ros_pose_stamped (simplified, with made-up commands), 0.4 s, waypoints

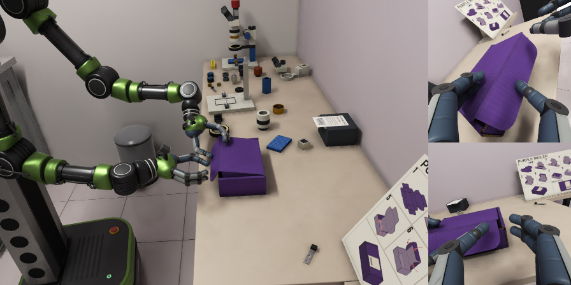R 594 -305 865, 96 -27 -11, -28 -96 -9, 34, tips 0 -26 145, 12 25 147, -12 25 146. L 658 -168 847, 50 -77 -39, -80 -26 -53, 56, tips 0 36 145, 12 -33 146, -12 -41 147. Base. Camera 535 -1136 1482, 10 84 -53, 98 -16 -8
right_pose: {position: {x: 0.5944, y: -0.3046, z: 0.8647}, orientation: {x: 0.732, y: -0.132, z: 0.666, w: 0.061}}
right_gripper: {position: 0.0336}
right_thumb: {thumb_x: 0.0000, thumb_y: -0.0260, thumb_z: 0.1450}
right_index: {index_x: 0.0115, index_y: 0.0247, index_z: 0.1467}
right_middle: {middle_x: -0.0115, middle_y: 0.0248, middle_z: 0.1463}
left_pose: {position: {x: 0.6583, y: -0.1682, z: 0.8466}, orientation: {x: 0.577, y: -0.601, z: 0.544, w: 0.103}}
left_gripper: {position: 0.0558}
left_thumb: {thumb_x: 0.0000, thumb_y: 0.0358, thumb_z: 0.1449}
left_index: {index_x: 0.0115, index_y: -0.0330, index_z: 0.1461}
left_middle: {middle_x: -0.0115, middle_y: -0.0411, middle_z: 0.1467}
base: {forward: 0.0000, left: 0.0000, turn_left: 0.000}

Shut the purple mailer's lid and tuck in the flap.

right_pose: {position: {x: 0.5942, y: -0.3043, z: 0.8648}, orientation: {x: 0.732, y: -0.132, z: 0.666, w: 0.061}}
right_gripper: {position: 0.0340}
right_thumb: {thumb_x: 0.0000, thumb_y: -0.0262, thumb_z: 0.1452}
right_index: {index_x: 0.0115, index_y: 0.0242, index_z: 0.1459}
right_middle: {middle_x: -0.0115, middle_y: 0.0242, middle_z: 0.1461}
left_pose: {position: {x: 0.6545, y: -0.1675, z: 0.8231}, orientation: {x: 0.557, y: -0.599, z: 0.569, w: 0.085}}
left_gripper: {position: 0.0227}
left_thumb: {thumb_x: 0.0000, thumb_y: 0.0227, thumb_z: 0.1433}
left_index: {index_x: 0.0115, index_y: -0.0205, index_z: 0.1450}
left_middle: {middle_x: -0.0115, middle_y: -0.0245, middle_z: 0.1454}
